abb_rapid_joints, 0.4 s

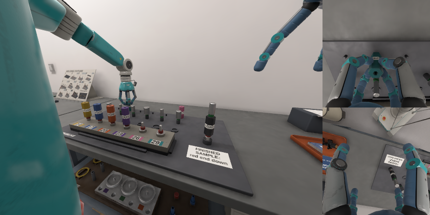R joints 105 19 -67 77 102 -98 -8, 417 45 1094, 0 0 -100, 0 100 0, 126, tips 0 -73 123, 72 0 123, 0 72 123, -72 0 123. L joints 86 93 -119 68 -57 62 -36, 388 679 909, 1 -1 -100, 96 -26 1, 20, tips 0 15 122, 17 0 122, 0 -18 122, -16 0 122. Torso joints 442. Base. Head 50 18. Camera 137 72 1079, 61 73 -30, 77 -64 0
T_ROB_R: MoveAbsJ [105.2,19.1,-67.0,77.2,102.2,-98.5,-8.4], vmax, fine, tool0;
T_ROB_R: g_MoveTo 126.1;
T_ROB_R: Set_thumb [0.0,-72.6,123.2];
T_ROB_R: Set_index [72.4,0.0,123.3];
T_ROB_R: Set_middle [0.0,72.4,123.3];
T_ROB_R: Set_ring [-72.4,0.0,123.3];
T_ROB_L: MoveAbsJ [86.2,92.8,-119.4,67.6,-56.8,62.5,-36.3], vmax, fine, tool0;
T_ROB_L: g_MoveTo 19.7;
T_ROB_L: Set_thumb [0.0,15.4,122.2];
T_ROB_L: Set_index [16.9,0.0,121.8];
T_ROB_L: Set_middle [0.0,-17.7,121.9];
T_ROB_L: Set_ring [-16.3,0.0,121.9];
Set_torso [441.8];
Set_base [0.0,0.0,0.0];
Set_head [50.0,17.5];

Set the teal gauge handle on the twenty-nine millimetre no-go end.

T_ROB_R: MoveAbsJ [105.2,19.1,-67.0,77.3,102.2,-98.5,-8.4], vmax, fine, tool0;
T_ROB_L: MoveAbsJ [88.6,94.2,-118.7,68.2,-58.5,65.3,-35.4], vmax, fine, tool0;
T_ROB_L: g_MoveTo 4.7;
T_ROB_L: Set_thumb [0.0,2.3,115.2];
T_ROB_L: Set_index [-2.2,0.0,111.8];
T_ROB_L: Set_middle [0.0,1.4,111.8];
T_ROB_L: Set_ring [3.7,0.0,110.9];
